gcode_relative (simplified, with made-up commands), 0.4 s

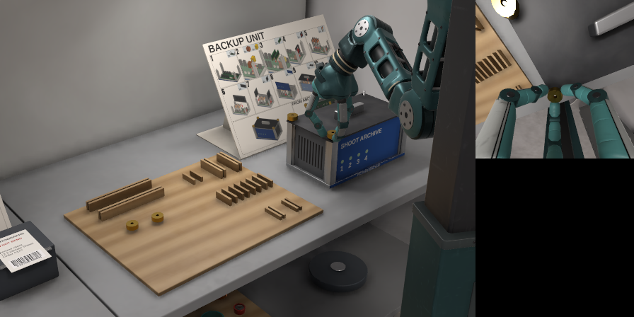R 423 82 143, 0 -1 -100, -45 -89 1, 25, tips 0 -21 151, 18 10 151, -18 10 151. Base. Camera -926 557 816, 87 -17 -46, -19 -98 -1

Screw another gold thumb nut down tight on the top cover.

G91 G1 X-0.2 Y-0.4 Z-0.4 A0.2 B-0.1 C1.6 S4.6
M100 (thumb) 0.0 18.2 -7.2
M100 (index) -21.9 -12.5 -12.1
M100 (middle) 18.8 -11.5 -11.7
